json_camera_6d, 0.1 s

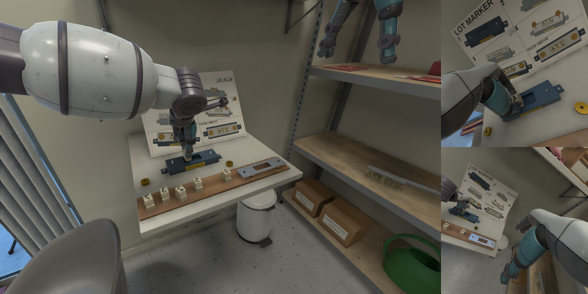R 266 -194 380, 0 86 51, -30 -49 82, 119, tips 21 -14 152, 30 130 154, 6 130 155. L -116 9 635, 0 85 52, 50 45 -74, 7, tips 21 -40 153, 24 -79 154, 9 -56 78. Camera 397, 0 -86 -51
{"right": {"position": [0.266, -0.194, 0.380], "rotation": [-0.955, 0.150, -0.254, -0.295, -0.486, 0.823], "gripper": 0.119, "thumb": [0.021, -0.014, 0.152], "index": [0.030, 0.130, 0.154], "middle": [0.006, 0.130, 0.155]}, "left": {"position": [-0.116, 0.009, 0.635], "rotation": [0.868, -0.256, 0.426, 0.497, 0.452, -0.741], "gripper": 0.007, "thumb": [0.021, -0.040, 0.153], "index": [0.024, -0.079, 0.154], "middle": [0.009, -0.056, 0.078]}}

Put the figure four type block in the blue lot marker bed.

{"right": {"position": [0.266, -0.194, 0.380], "rotation": [-0.955, 0.150, -0.254, -0.295, -0.486, 0.823], "gripper": 0.119, "thumb": [0.021, -0.014, 0.152], "index": [0.030, 0.130, 0.154], "middle": [0.006, 0.130, 0.155]}, "left": {"position": [-0.116, 0.015, 0.638], "rotation": [0.864, -0.261, 0.430, 0.503, 0.455, -0.734], "gripper": 0.000, "thumb": [0.022, -0.050, 0.150], "index": [0.025, -0.069, 0.152], "middle": [0.009, -0.056, 0.078]}}
